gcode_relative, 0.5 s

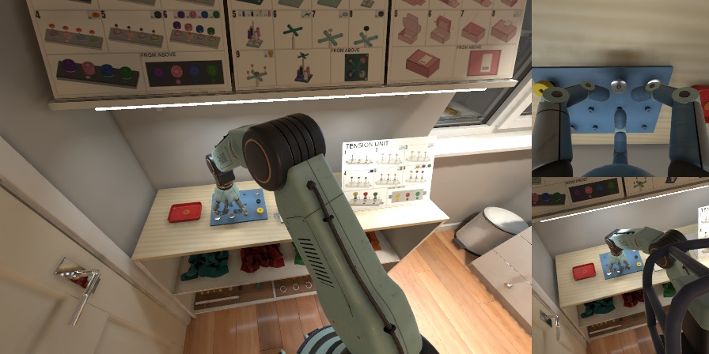R 545 105 49, 1 0 -100, 73 68 1, 33, tips 0 -25 132, 21 12 132, -21 12 132. Base. Head -25 42. Camera 48 175 666, 67 -31 -67, -42 -91 0

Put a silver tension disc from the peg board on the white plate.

G91 G1 X-0.2 Y0.0 Z-10.0 A0.1 B0.4 C-0.3 S32.5
